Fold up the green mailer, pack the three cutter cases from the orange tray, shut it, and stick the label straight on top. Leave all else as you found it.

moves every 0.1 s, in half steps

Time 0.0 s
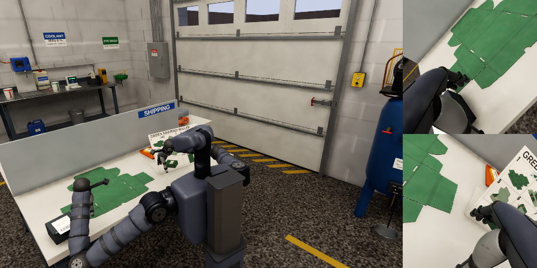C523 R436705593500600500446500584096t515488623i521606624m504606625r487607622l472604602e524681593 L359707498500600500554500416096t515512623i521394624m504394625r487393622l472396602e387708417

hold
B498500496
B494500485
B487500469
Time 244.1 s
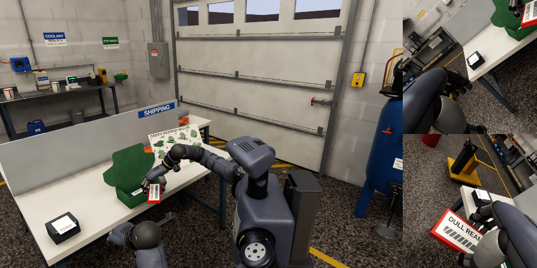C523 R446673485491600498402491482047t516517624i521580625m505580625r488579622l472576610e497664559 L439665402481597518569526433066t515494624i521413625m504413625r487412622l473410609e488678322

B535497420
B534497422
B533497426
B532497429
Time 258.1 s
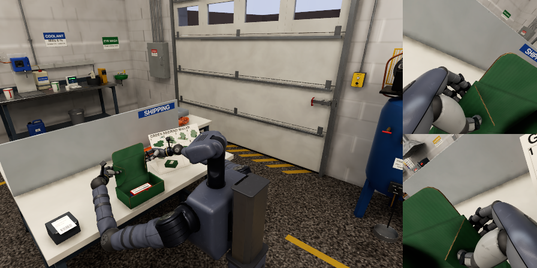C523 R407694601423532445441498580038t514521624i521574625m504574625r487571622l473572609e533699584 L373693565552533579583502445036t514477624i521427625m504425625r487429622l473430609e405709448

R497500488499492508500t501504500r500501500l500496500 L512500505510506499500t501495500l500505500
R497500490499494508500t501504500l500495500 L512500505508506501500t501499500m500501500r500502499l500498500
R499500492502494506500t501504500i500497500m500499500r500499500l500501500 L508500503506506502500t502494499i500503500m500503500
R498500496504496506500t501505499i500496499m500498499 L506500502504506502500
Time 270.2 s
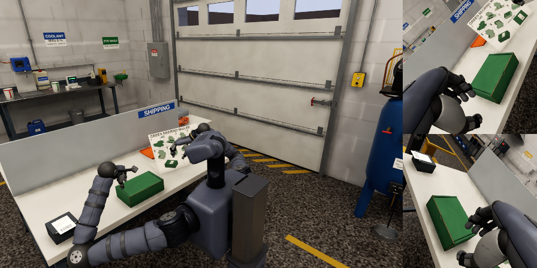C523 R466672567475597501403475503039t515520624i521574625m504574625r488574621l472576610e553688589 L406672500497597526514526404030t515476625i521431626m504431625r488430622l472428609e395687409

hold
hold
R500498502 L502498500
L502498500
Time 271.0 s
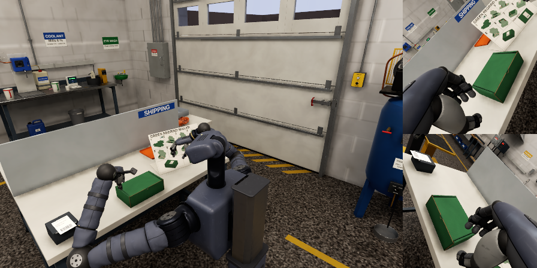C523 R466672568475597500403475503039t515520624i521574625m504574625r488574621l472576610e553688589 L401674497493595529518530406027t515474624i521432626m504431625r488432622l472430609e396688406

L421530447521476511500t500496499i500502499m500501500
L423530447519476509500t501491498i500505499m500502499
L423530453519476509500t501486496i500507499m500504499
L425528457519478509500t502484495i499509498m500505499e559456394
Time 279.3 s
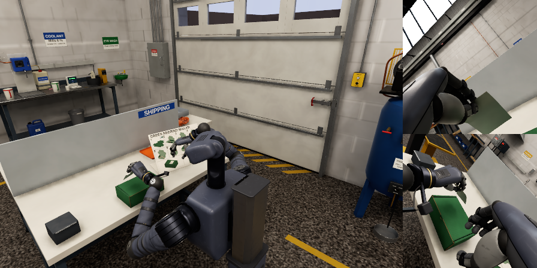C523 R466672567475597501403475503039t515520624i521574625m504574625r488574621l472576610e553688589 L402689561434550556538587467000t515457624i521446625m503448625r488451620l472449609e427731457

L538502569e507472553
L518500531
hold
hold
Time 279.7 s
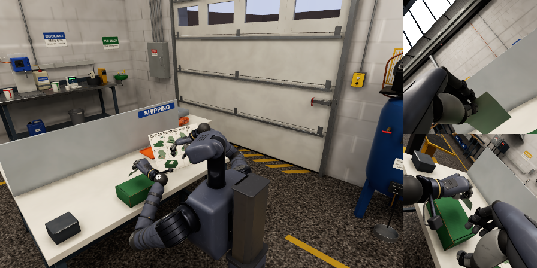C523 R466672567475597501403475503039t515520624i521574625m504574625r488574621l472576610e553688589 L406689567434550556538587467000t515457624i521446625m503448625r488451620l472449609e428727464

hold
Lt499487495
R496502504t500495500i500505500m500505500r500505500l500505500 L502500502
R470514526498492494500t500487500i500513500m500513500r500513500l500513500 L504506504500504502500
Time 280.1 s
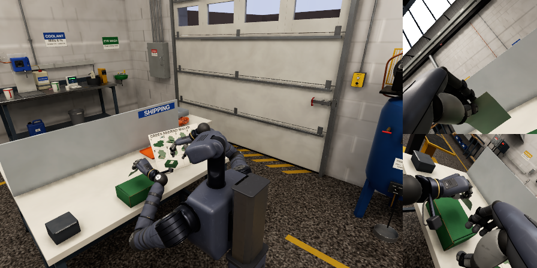C523 R465672568475597500403475502045t515517624i521577625m504577625r488577621l472579610e553688589 L406689567435550557538587467000t515457624i521446625m503448625r488451620l472449609e428727464

R445528551497482488500 L503512508498506502500
R432536562497480484500r500507500 L503516512498508502500
R430536562497480484500 L505516514498508502500
R432534560497480486500 L507516512498506502500
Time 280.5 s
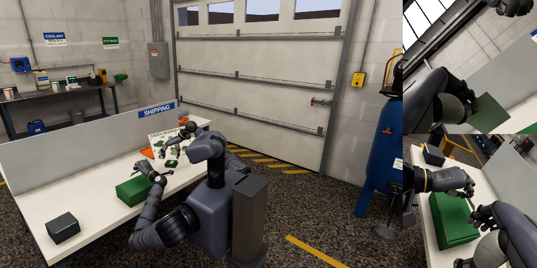C523 R451680581487599494402487488065t515507624i521587625m504587625r487587621l472589609e541689588 L407693570437550559534587464000t515457624i521446625m503448625r488451620l472449609e427728463

R432534560497480486500 L505514510498506502500
R432534562497480486500 L505514510496508504500
R430534562497482486500 L505514510496508504500
R436532554499484488500 L505512510498506502500
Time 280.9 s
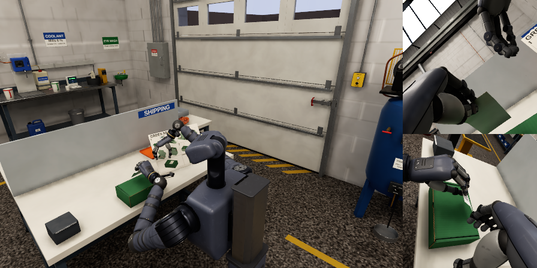C523 R436688594500599489404497474065t515507624i521587625m504587625r487587621l472589609e523684585 L408696573439550561530586460000t515457624i521446625m503448625r488451620l472449609e427728462

R445526547499484490500 L505512510498506502500
R460520537499488492500 L505508508
R479510519500494496500 L502504502500502500500
R494502506 L502500500
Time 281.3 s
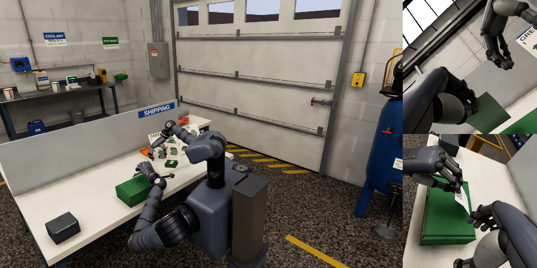C523 R429692600506599488406502466065t515507624i521587625m504587625r487587621l472589609e510675580 L409698574440550562529586458000t515457624i521446625m503448625r488451620l472449609e427728462

R502498502502500500500
R502498500
hold
hold
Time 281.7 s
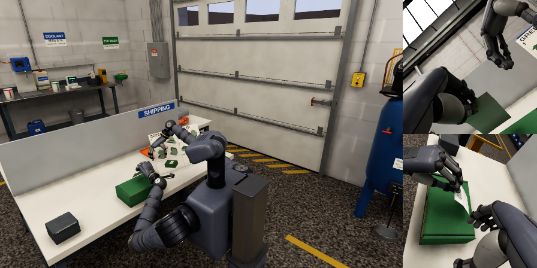C523 R430691601506599489406502466065t515507624i521587625m504587625r487587621l472589609e510675580 L409698574440550562529586458000t515457624i521446625m503448625r488451620l472449609e427728462

R498500498 Lt498488495i499510496m501506496
hold
hold
hold
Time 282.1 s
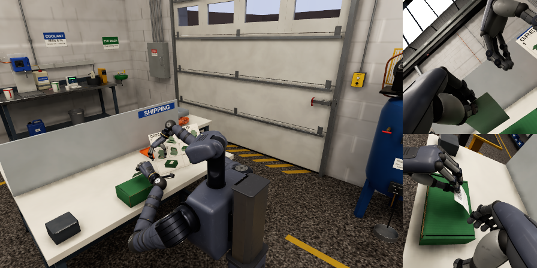C523 R429692600506599489406502467065t515507624i521587625m504587625r487587621l472589609e509675580 L409698574440550562529586458000t515458624i521446625m503448624r488451620l472449609e427728462

L498522500502504498500
R498500498 L500544498502508496500e498514476
R484512493 L504548494502506498500
R467524488 L509538489504502502500
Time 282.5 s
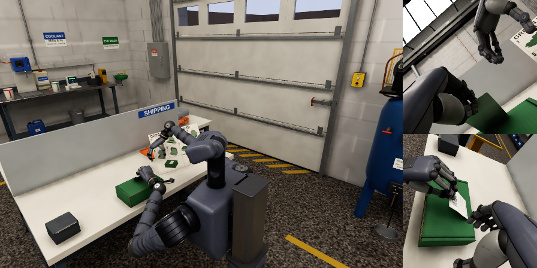C523 R427693599506599489406502466065t515507624i521587625m504587625r487587621l472589609e509675579 L410706574443550566528587459000t515458624i521446625m503448624r488451620l472449609e427731458

R455534481500502500500 L513534487
R450540473 L513532489
R448544467 L510530493
R452546467 L506526494
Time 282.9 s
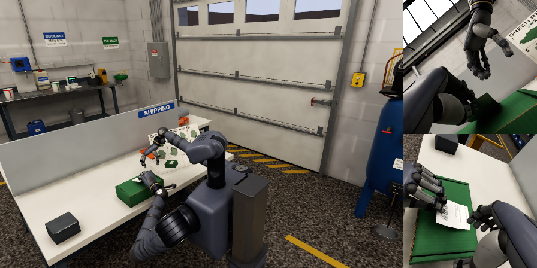C523 R416702593506599489406502467065t515507624i521587625m504587625r487587621l472589609e501678575 L412712571443549566528587459000t515458624i521446625m503448624r488451620l472449609e430735454

R458548467 L504522494498500498500
R464552468 L502518496
R472554472 L502510498
R481554479
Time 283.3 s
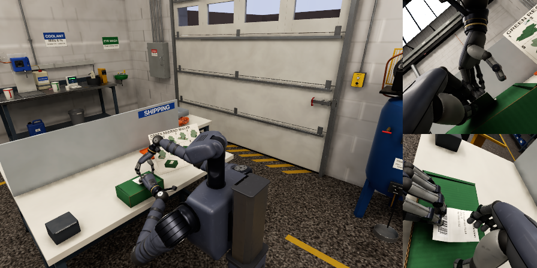C523 R409714587506599489406502467065t515507624i521587625m504587625r487587621l472589609e497683570 L413716571443550566528587459000t515458624i521446625m503448624r488451620l472449609e432736453

R489544489
R496534498
R500518500
hold
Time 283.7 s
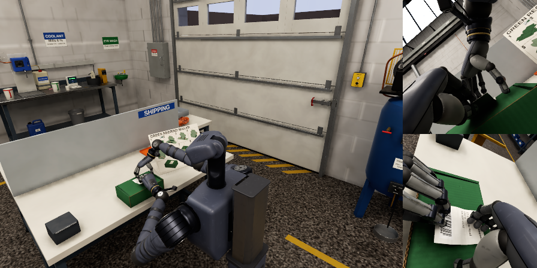C523 R407718586504599489406501467065t515507624i521587625m504586624r487587621l472589609e497686569 L413716571443550566528587459000t515458624i521447625m503448624r488451620l472449609e432736453

Rm500502502
R504512502
hold
Rm500503502 Lt499490496i499507497m501504498
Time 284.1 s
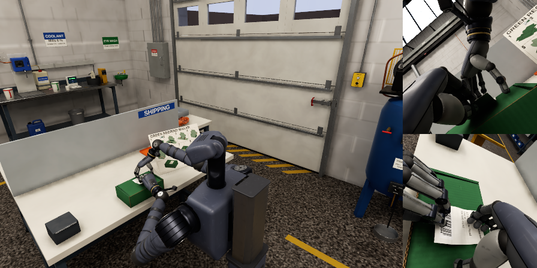C523 R408718586504599489406500467065t515507624i521587625m504586624r487587621l472589609e497687570 L413716571443550566528587459000t515458624i521447625m503448624r488451620l472449609e432736453

Lt500497499i500502499m500501499
Lt500501500i500499500m500499500r500499500l500499500
Rm500503502 Lt500502500i500498500m500498500r500497500l500497500
Rm500504502 Lt500503500i500497500m500497500r500496500l500496500
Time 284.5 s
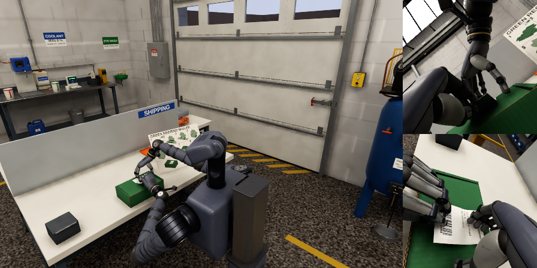C523 R408718586504599489405500467065t515507624i521587625m504586625r487587621l472589609e497687570 L413715571443550566528587459000t515460624i521445625m504447624r488449620l472447609e432736453

Lt500504500i500495500m500495500r500495500l500495500
Rm500504502 Lt500510500i500493501m500492501r500490501l500492500
Lt500510500r500491501l500492500
Rm500504502 Lt500509499r500493501l500492500
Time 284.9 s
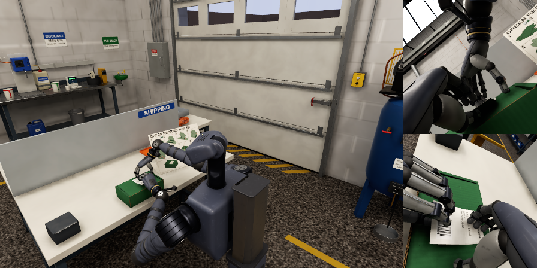C523 R408718586503599489405500467065t515507624i521587625m504586625r487587621l472589609e497687570 L413716571443550566528587459016t515470625i521438626m504439625r488439621l472438609e432736453

Lm500498500
Rm500505502 L500500498498500498500t499503499
L506496492493500492500e492492503
L513494487485500483500t499500500
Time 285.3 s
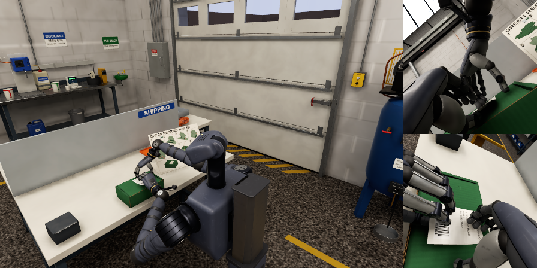C523 R408718586504599489406500467064t515507624i521587625m505585625r487587621l472589609e497687570 L413716570444553564531585457020t515473624i521438626m503437625r488437621l472435609e431736453

Rm498506502 L519492483481500479500
Rm498507502 L523490481479500477500t500499500
Rm497507501 L532486472479500479500t500498500
L534484470481502481500
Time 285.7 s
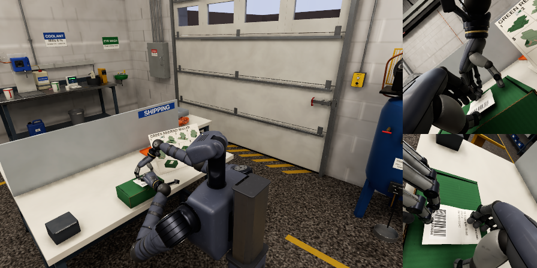C523 R408718586504599489406500467065t515507624i521587625m505586625r487587621l472589609e497687570 L420714564455571555544570444019t515471624i521438626m503437625r488437621l472435609e430734455

L521488479489500489500t500498501
Rm498506501
L498502502498500500500
Rm498506502 Lt500499500
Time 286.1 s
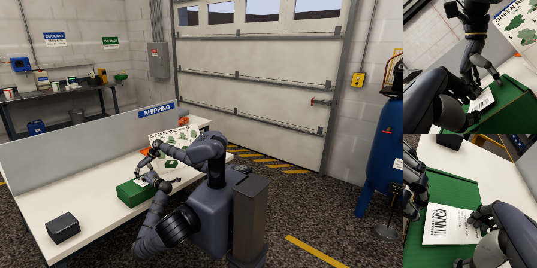C523 R408718586504599489406500467065t515507624i521587625m504587625r487587621l472589609e497687570 L422712562458574552546567442017t515470625i521438626m503437625r488437621l472435609e431734456

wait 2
Rm497507501
L496504504
L494504506
L496504506e494496500
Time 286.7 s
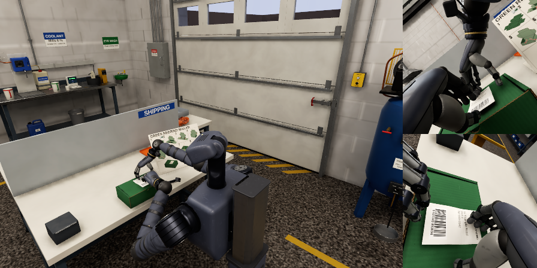C523 R408718586504599489406500467066t515507624i521587625m503589625r487587621l472589609e497687570 L422713562457574552546567442017t515469625i521438626m503437625r488437621l472435609e430734456

Rm499504502
hold
Rm500502502
Rm500500501
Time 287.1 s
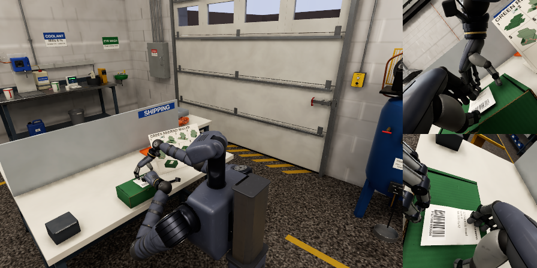C523 R408718586503599489406499467067t515507624i521587625m503591626r487587621l472589609e497687570 L422713563457574552546567442017t515469625i521438626m503437625r488437621l472435609e430733456

Rm500499501
R506516504m500498501
R513516513m500498501
R521514521500502494500m500496501
